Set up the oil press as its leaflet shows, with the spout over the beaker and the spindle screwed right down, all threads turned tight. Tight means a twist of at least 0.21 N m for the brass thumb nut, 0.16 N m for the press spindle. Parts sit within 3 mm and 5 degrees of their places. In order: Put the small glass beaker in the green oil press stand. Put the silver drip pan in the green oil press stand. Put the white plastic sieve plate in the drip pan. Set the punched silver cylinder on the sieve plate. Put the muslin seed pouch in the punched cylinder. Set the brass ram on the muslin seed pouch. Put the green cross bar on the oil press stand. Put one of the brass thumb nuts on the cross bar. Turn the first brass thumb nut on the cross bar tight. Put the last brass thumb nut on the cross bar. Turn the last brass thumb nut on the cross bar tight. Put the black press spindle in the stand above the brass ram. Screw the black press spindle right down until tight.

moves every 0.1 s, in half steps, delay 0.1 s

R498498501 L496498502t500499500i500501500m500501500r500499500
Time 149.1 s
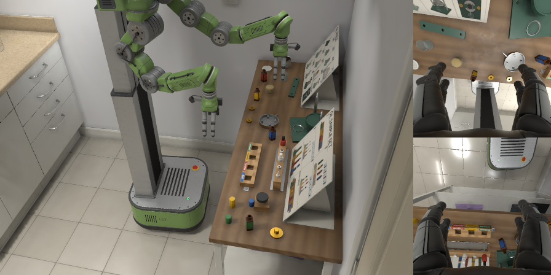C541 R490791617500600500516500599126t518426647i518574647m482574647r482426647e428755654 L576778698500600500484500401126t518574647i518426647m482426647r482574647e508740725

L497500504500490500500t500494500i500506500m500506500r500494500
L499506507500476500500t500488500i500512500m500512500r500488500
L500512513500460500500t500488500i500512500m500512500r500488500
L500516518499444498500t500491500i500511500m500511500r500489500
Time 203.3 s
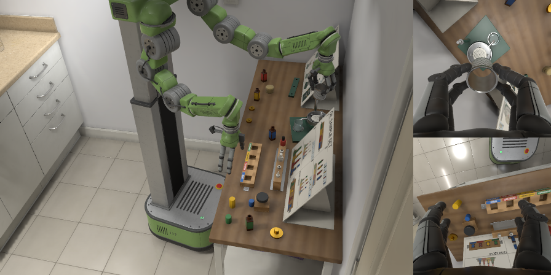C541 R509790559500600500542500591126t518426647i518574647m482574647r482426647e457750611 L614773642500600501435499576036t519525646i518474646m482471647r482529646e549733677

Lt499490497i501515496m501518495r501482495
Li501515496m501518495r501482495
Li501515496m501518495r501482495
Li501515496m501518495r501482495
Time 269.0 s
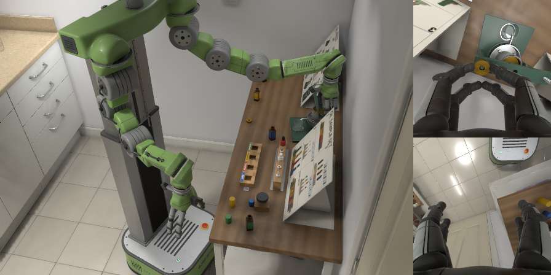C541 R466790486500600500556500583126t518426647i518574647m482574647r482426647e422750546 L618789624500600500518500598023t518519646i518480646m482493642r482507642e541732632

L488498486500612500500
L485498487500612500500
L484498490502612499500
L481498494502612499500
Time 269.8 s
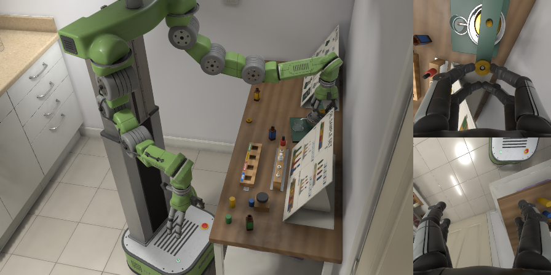C541 R466790486500600500556500583126t518426647i518574647m482574647r482426647e422750546 L612789620500600500596500473023t518520647i518481646m482493642r482507642e536734631

L482498509502610499500
L484498512501612502500
L486498516501612502500
L488498517500612500500
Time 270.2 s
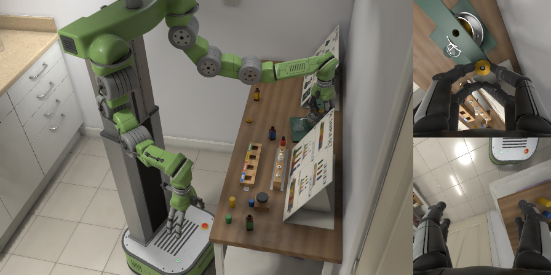C541 R466790486500600500556500583126t518426647i518574647m482574647r482426647e422750546 L609789623500600500545500411023t518520647i518481646m482493642r482507642e533734632

L491498518500610500500
L495498518500612500500
L499498516502608499500
L500496513502588499500
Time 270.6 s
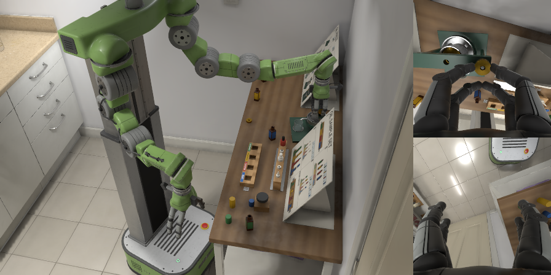C541 R466790486500600500556500583126t518426647i518574647m482574647r482426647e422750546 L609789626500600500468500405023t519520647i518481646m482493642r482507642e532732634

L500496509500562500500
L500498504500532500500
hold
hold
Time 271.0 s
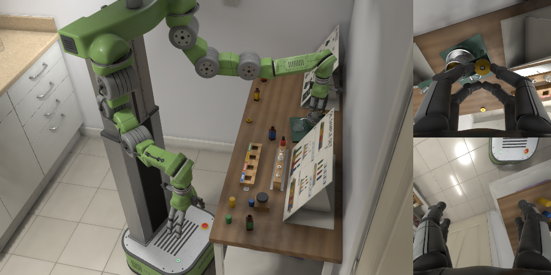C541 R466790486500600500556500583126t518426647i518574647m482574647r482426647e422750546 L609789627500600500449500414023t519520647i518481646m482493642r482507642e532731634

Lt500491497i500512496
L496498500500492500500t500497499i500504499m500501500r500499500
L494498496500468500500t500501500i500499500m500499500r500501500
L494498492500442500500t500502500i500499500m500498500r500502500
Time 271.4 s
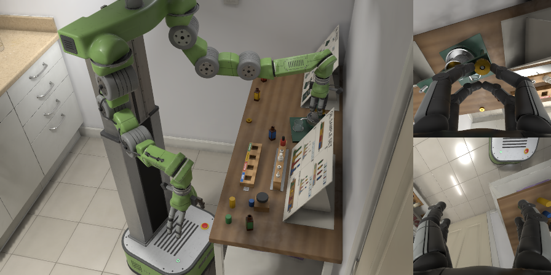C541 R466790486500600500556500583126t518426647i518574647m482574647r482426647e422750545 L609789627500600500463500407025t518521647i518479646m482493642r482508642e532731634

L494498487500418500500t500502500i500498500m500498500r500502500
L497498486500400500500t500502500i500498500m500497500r500503500
L501498484500392500500t500504500i500495500m500492502r500508502
L504498485500392500500t500504500m500488503r500511503
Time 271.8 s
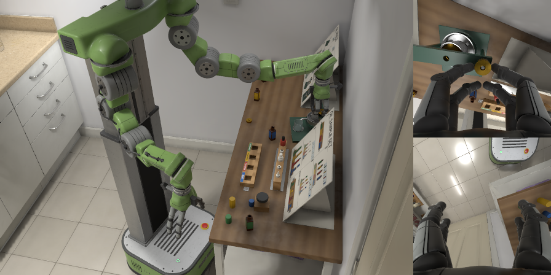C541 R466790486500600500556500583126t518426647i518574647m482574647r482426647e422750545 L609789623500600500536500407032t518525647i518476646m482488643r482513643e533733633

L506498486500392500500t500502499i500497500m500488503r500512503
L507498487500392500500i500500501m500490503r500509503
L509496491501390497500t500499500i500501500r500506502
L510496493501390497500m500496501
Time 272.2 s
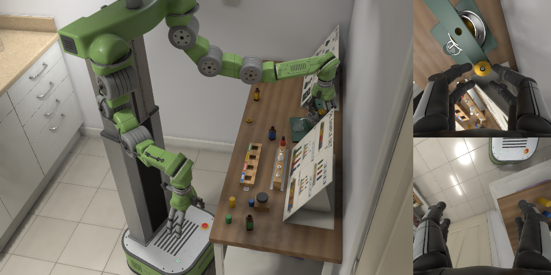C541 R466790486500600500556500583126t518426647i518574647m482574647r482426647e422750546 L612789621500600500592500462035t518526646i518475647m482477646r482523646e535734631

L512498496500390500500
L513498500500392500500r500501500
L513498503499392498500
L512498505499390498500
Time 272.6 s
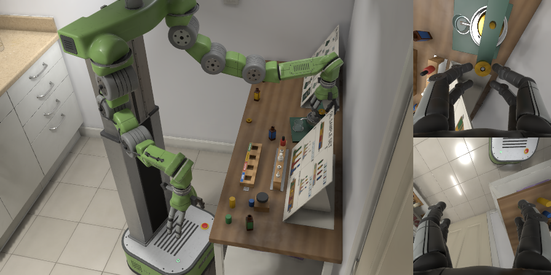C541 R466790486500600500556500583126t518426647i518574647m482574647r482426647e422750546 L614789621500600500595500531034t518525647i518475646m482475646r482524646e538733631

L512498510500390500500
L511496513500392500500
L507498514499392498500
L503498514499392498500
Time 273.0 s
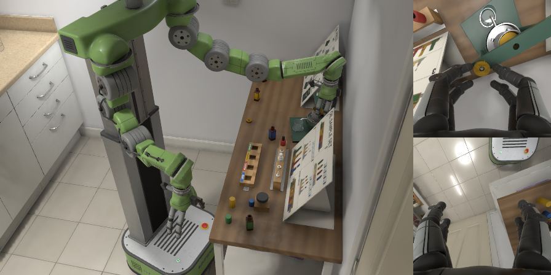C541 R466790486500600500556500583126t518426647i518574647m482574647r482426647e422750546 L617789624500600500534500594034t518525647i518475646m482475646r482525646e540732632

L499498516500392500500
L497496517500390500500
L493498517500390500500
L490498516500390500500
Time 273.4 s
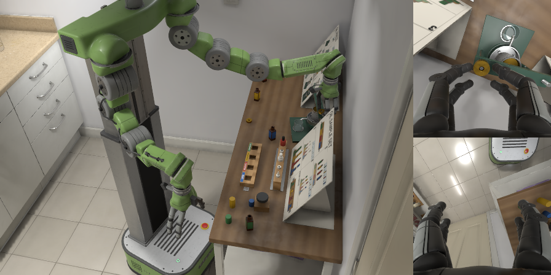C541 R466790486500600500556500583126t518426647i518574647m482574647r482426647e422750546 L617789627500600500454500589034t518525647i518475646m482475646r482525646e541733633

L487498513500392500500
L485498510500392500500
L481498507500392500500
L481498507500396500500
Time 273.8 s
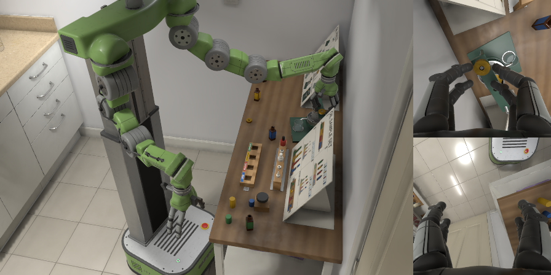C541 R466790486500600500556500583126t518426647i518574647m482574647r482426647e422750546 L614789629500600500404500529034t518525647i518475646m482475646r482525646e538737635

L484498504500414500500
L487498502500438500500
L491498500500466500500
L496498500500486500500
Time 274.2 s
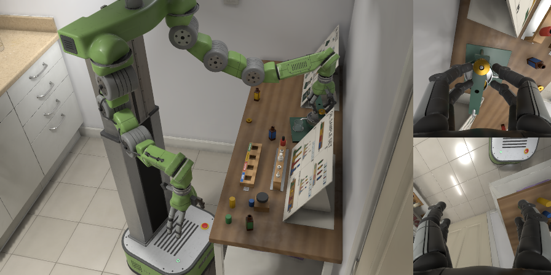C541 R466790486500600500556500583126t518426647i518574647m482574647r482426647e422750545 L613789630500600500401500490034t518525647i518475646m482475646r482525646e536739635

hold
hold
hold
L500496500502504499500t500495500i500504500m500505500r500496500
L500496500502506499500
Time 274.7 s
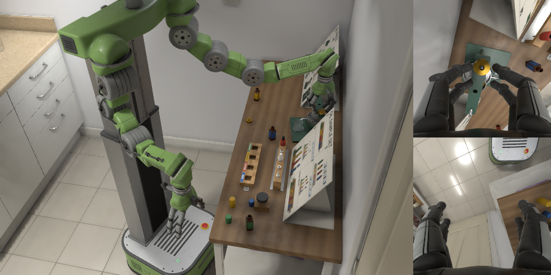C541 R466790486500600500556500583126t518426647i518574647m482574647r482426647e422750545 L613789629500600500401500489034t518525647i518475646m482475646r482525646e537739635

L500496500500508500500t500495500i500504500r500496500
L500498500500514500500t500499500i500504500m500505500r500496500
L503498501500536500500t500498499i500501500m500501500r500499500
L506498499500558500500t500493498i500507498m500506498r500494498
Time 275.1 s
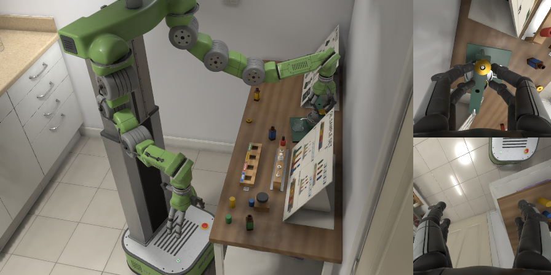C541 R466790486500600500556500583126t518426647i518574647m482574647r482426647e422750546 L613789629500600501400500499028t518522647i518479647m482481646r482520646e537738635

L509498496500582500500t500489496i500513495m500512495r500488495
L510498493500600500500t500488496i500517494m500515495r500485495
L511498490500608500500m500511496r500489496
L510496488500608500500t500488496i500517494m500507498r500493498
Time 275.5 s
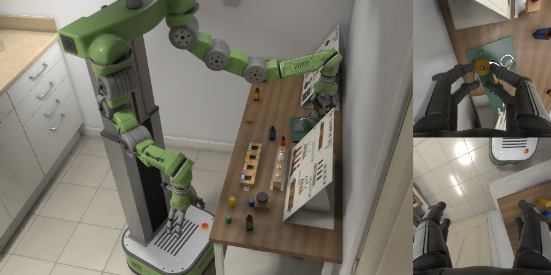C541 R466790486500600500556500583126t518426647i518574647m482574647r482426647e422750546 L616789628500600501426499567023t519519646i518480646m482494642r482507642e540734634

L504496487500608500500
L502496486499608498500m500503499r500497499
L499496485500608500500
L496496484500608500500
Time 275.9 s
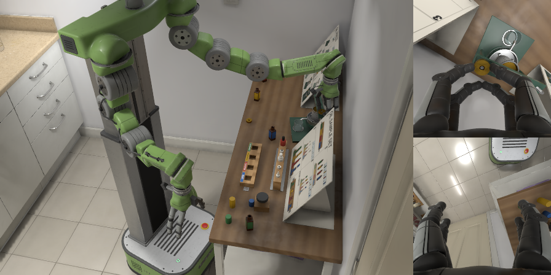C541 R466790486500600500556500583126t518426647i518574647m482574647r482426647e422750546 L618789625500600500487500599023t519519646i518480646m482494642r482507642e541731633

L492496484500608500500
L488496486500608500500
L485498487500608500500
L484498490500608500500
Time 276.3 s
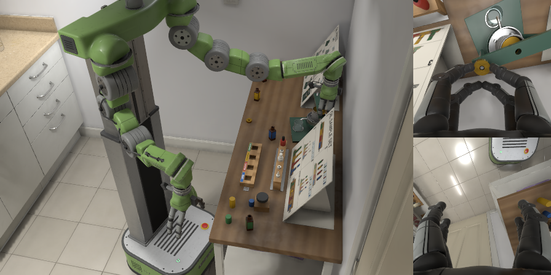C541 R466790486500600500556500583126t518426647i518574647m482574647r482426647e422750546 L617789622500600500563500578023t519519646i518480646m482494642r482507642e540732631

L481496494500608500500
L480496496500608500500e488510499
L480498501500608500500e490512498
L479498504501608502500
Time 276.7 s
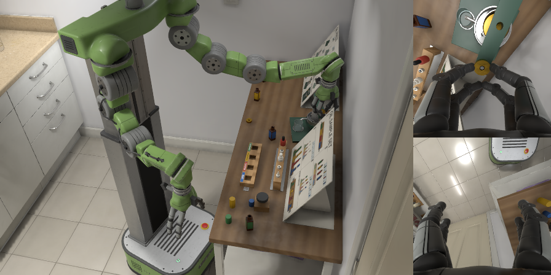C541 R466790486500600500556500583126t518426647i518574647m482574647r482426647e422750546 L614789620500600500600500509023t519519646i518480646m482494642r482507642e537734631

L481498507502608499500
L483498511500608500500
L485496514500608500500
L487498515500608500500
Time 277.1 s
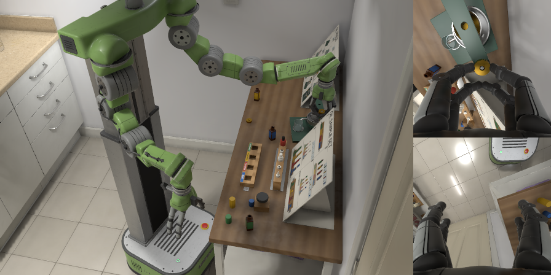C541 R466790486500600500556500583126t518426647i518574647m482574647r482426647e422750546 L610789621500600500575500434023t519519646i518480646m482494642r482507642e534735632

L491498518502608499500
L494496519502610499500
L496496520500608500500
L500498518501604502500
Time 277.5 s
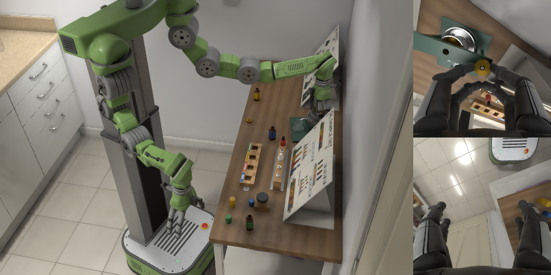C541 R466790486500600500556500583126t518426647i518574647m482574647r482426647e422750546 L609789624500600500504500400023t519519646i518480646m482494642r482507642e532734633

L503498514500586500500
L504496512500562500500
L501496506502534499500
hold
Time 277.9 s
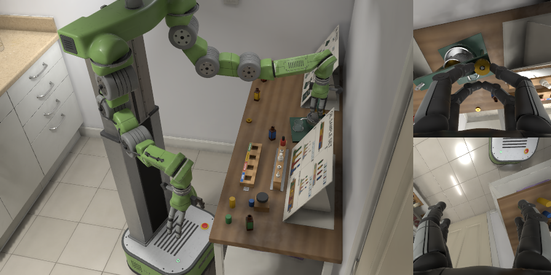C541 R466790486500600500556500583126t518426647i518574647m482574647r482426647e422750545 L609789627500600500449500414022t519519646i518481646m482494642r482507642e533731634

hold
L498498501499496498500t500491497i500512496m500502499r500498499
L497498499499490498500t500497499i500504499m500501500r500499500
L496496497500468500500t500501500i500499500m500499500r500501500
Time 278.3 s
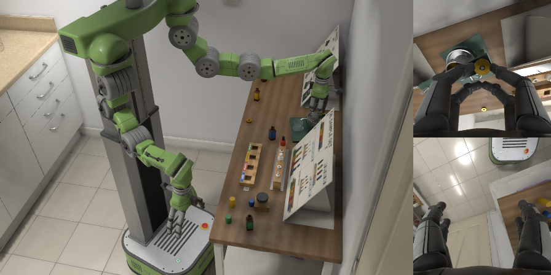C541 R466790486500600500556500583126t518426647i518574647m482574647r482426647e422750545 L609789627500600500451500413023t519520647i518480646m482494642r482507642e532732634

L496498493500442500500t500501500i500499500m500499500r500501500
L496498488500418500500t500501500i500498500m500498500r500502500
L495498485500400500500t500501500i500498500m500497500r500503500
L498498483500392500500t500504499i500495500m500492501r500508501
